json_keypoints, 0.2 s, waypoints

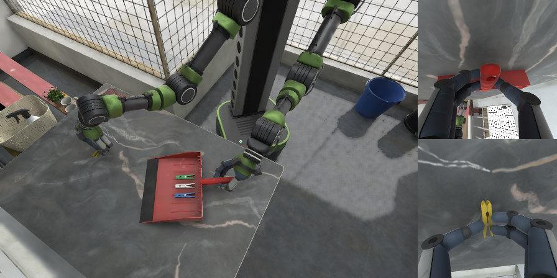R 376 -842 36, 21 -6 -98, 59 81 7, 9, tips 0 -13 128, 12 14 130, -12 13 130. L 607 -417 50, 0 -66 -75, 97 -19 17, 17, tips 0 17 145, 12 -18 146, -12 -16 146. Camera 874 -507 767, -52 11 -84, 22 98 -1
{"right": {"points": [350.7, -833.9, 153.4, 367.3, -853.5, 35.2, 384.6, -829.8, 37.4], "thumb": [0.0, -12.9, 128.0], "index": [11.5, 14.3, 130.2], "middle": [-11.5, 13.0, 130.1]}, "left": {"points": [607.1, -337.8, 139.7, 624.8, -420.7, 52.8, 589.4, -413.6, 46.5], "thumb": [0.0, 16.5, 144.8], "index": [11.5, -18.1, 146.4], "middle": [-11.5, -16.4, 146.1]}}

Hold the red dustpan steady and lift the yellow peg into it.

{"right": {"points": [392.4, -789.4, 156.2, 414.7, -801.3, 38.4, 423.8, -783.6, 40.1], "thumb": [0.0, -8.8, 126.0], "index": [11.5, 10.1, 128.2], "middle": [-11.5, 9.8, 128.3]}, "left": {"points": [606.8, -337.8, 140.1, 617.4, -419.3, 52.0, 596.5, -415.1, 48.2], "thumb": [0.0, 2.7, 139.0], "index": [11.5, -6.1, 142.4], "middle": [-11.5, -4.5, 141.4]}}
